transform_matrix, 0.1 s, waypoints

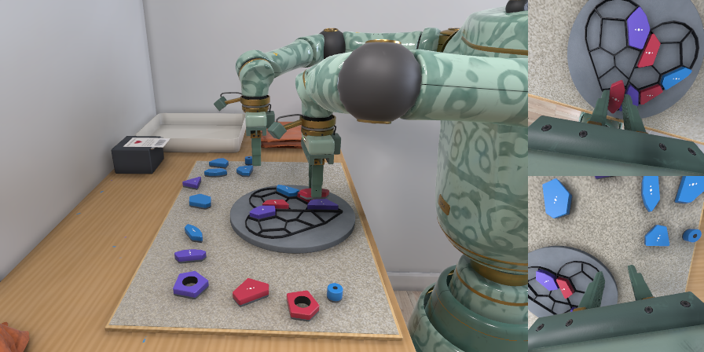R 572 -140 95, 0 1 -100, 10 -100 -1, 41. L 438 26 95, -1 2 -100, 10 -99 -2, 23. Base. Camera 504 759 454, 5 -91 -41, -100 -5 -1
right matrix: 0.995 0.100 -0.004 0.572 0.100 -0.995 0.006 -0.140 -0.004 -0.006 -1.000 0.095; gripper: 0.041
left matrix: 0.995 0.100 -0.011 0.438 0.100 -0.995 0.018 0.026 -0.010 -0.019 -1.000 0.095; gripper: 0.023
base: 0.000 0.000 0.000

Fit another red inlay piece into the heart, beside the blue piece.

right matrix: 0.995 0.104 -0.002 0.594 0.104 -0.995 0.003 -0.182 -0.002 -0.003 -1.000 0.092
left matrix: 0.924 0.381 0.000 0.456 0.381 -0.924 0.005 -0.033 0.002 -0.005 -1.000 0.093; gripper: 0.000
